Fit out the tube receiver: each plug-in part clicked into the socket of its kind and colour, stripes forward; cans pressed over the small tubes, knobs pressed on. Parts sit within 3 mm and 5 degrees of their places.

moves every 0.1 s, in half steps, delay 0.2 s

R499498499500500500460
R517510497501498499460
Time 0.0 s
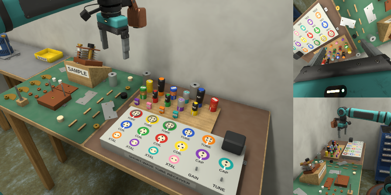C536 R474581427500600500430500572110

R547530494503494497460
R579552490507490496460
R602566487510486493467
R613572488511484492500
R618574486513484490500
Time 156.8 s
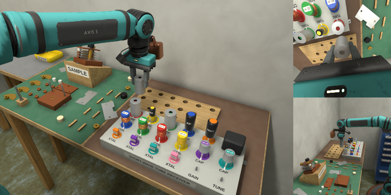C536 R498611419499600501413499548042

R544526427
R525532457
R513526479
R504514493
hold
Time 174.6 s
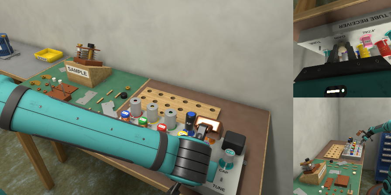C536 R539637348528581551412501548026

hold
R499484501
R499474501
R497470500
R496474499
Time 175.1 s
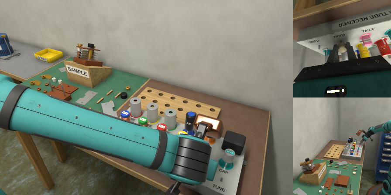C536 R539635349529581551412501548026

hold
hold
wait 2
R499502501
R499506501
R497516500
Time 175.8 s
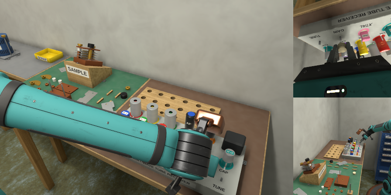C536 R539632349529581551412501548026

R499526499
R499540499
R499550499
R497540500
R497536500
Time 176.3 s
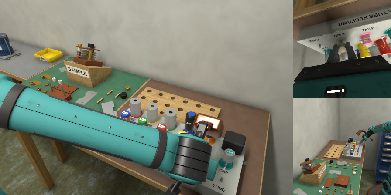C536 R539636349529581552412501548026

R497520500
R497502500
R496498501
hold
hold
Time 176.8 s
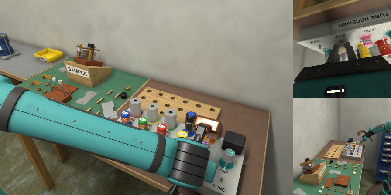C536 R539636348529581552412501548026

hold
R497482500
R497468500
R497462500
R497470500
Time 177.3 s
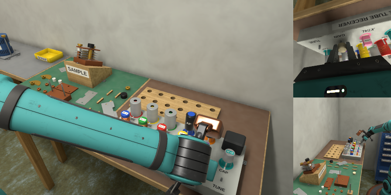C536 R539635349529581551412501548026

R500482500
hold
hold
R497496500
hold
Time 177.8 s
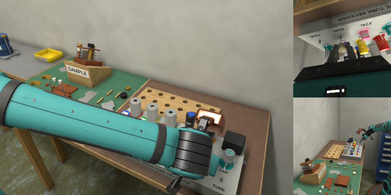C536 R539631349529581551412501548026

hold
R497506500
R497514500
R497524500
R497530500
R499544501
R499554501
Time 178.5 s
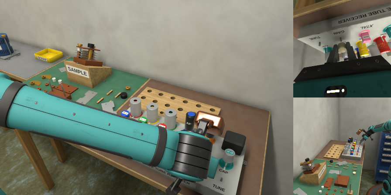C536 R539634349529581551412501548026

R497546500
R497542500
R497522500
R496504501
R496498501
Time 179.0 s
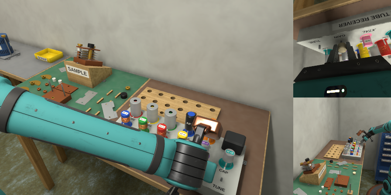C536 R539636349531579553413502548026

hold
hold
hold
R499480501
R499468501
R497464500
